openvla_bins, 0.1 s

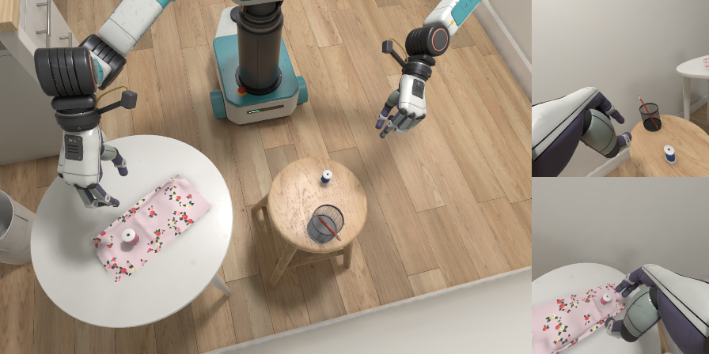R -285 17 652, 13 43 89, -21 89 -40, 48, tips 15 16 122, 24 79 123, 6 79 123, -8 31 78, -18 32 70. L 286 -118 844, -43 64 64, -7 -72 69, 5, tips 15 -31 122, 16 -64 123, 7 -36 87, -8 -32 79, -18 -32 70. Camera 1387, 3 -40 -92

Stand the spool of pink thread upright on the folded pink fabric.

128 129 128 128 128 128 133 128 128 128 128 128 128 128 128 128 128 128 128 128 128 128 128 128 128 128 128 128 13 128 128 128 128 128 128 128 128 128 128 128 128 128 128 128
